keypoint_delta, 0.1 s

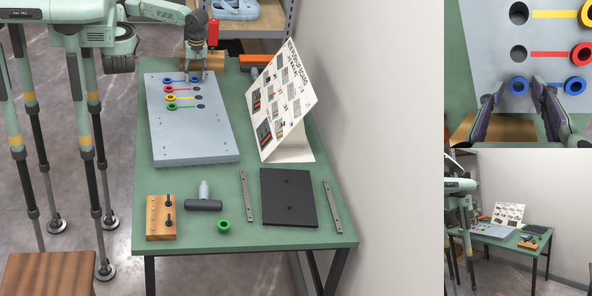R -39 1135 1799, 0 100 0, -98 0 -17, 52. Base. Camera 1197, 4 64 77, 100 -6 0

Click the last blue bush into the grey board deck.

R499502500501500500501500500
